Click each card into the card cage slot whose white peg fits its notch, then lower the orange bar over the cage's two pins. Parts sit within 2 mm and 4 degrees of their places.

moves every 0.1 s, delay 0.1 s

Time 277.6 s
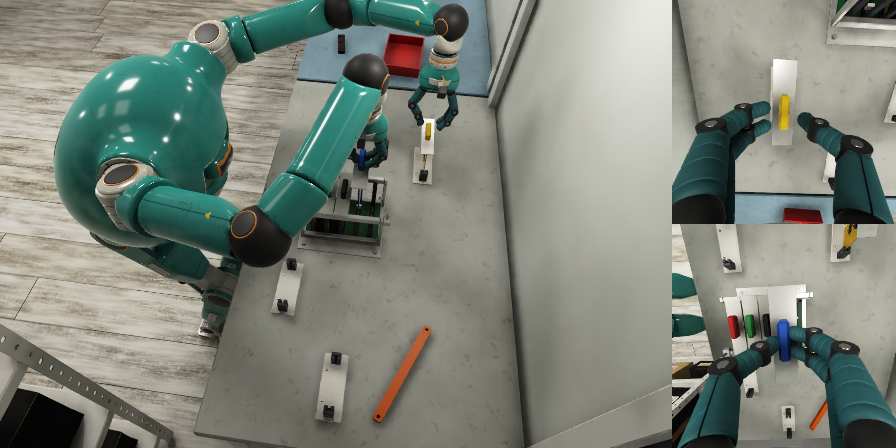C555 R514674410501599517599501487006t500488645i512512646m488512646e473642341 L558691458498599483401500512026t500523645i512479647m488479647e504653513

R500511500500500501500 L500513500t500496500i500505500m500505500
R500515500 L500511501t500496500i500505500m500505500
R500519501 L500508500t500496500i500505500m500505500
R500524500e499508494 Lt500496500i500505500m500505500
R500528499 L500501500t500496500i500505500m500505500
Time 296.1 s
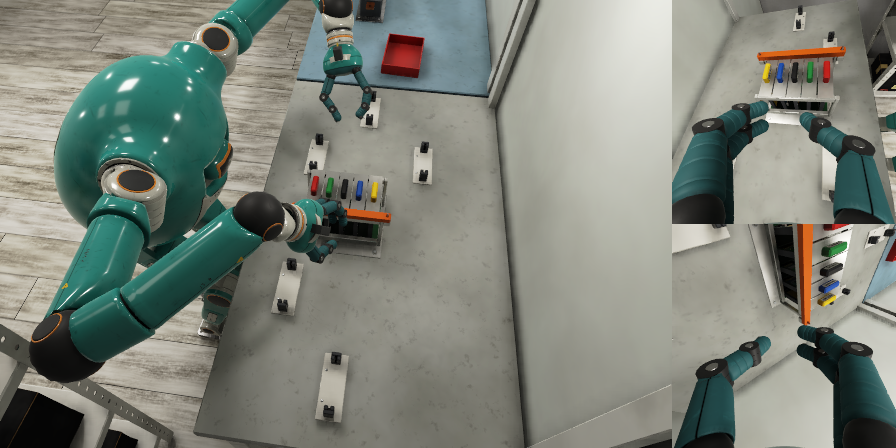C555 R499678366545579543521445580029t500476646i512523647m488522646e410646302 L507677449513565425403522503034t500526646i512475646m488475647e472654560

R500500497
hold
hold
hold
hold
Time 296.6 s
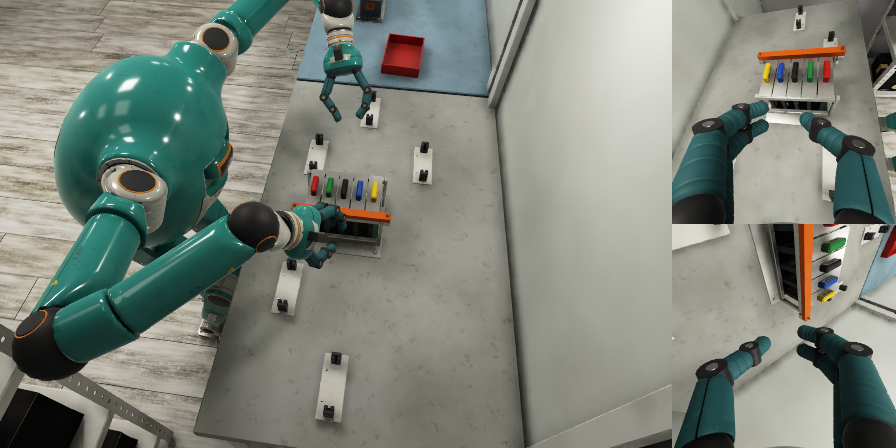C555 R499678365545578544521443580029t500476646i512523647m488522646e409645302 L507677449513565425403522503034t500526646i512475646m488475647e472654560

hold
hold
hold
hold
hold
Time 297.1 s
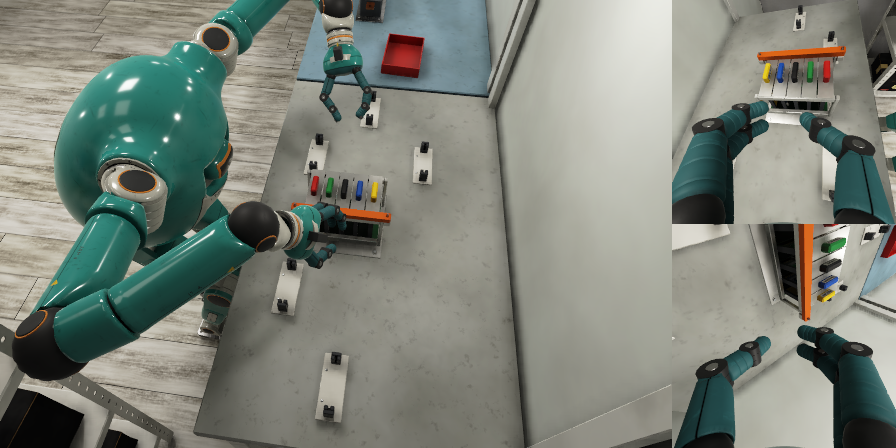C555 R499678365545578544521443580029t500476646i512523647m488522646e409645302 L507677449513565425403522503034t500526646i512475646m488475647e472654560

done
